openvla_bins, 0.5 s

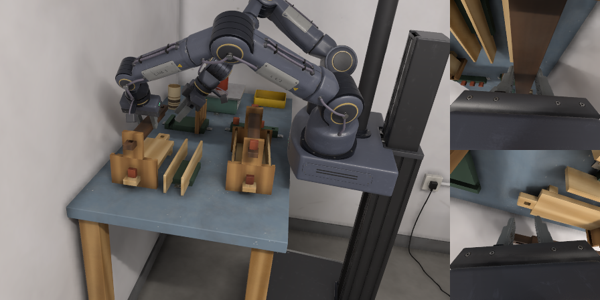R -161 -123 1351, -64 64 43, 13 63 -76, 36. L -241 -83 1216, 3 53 85, -98 -13 12, 36. Base. Camera 647, 7 -89 -46

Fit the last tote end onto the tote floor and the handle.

152 53 172 153 89 93 83 128 128 128 128 128 128 1 128 128 128
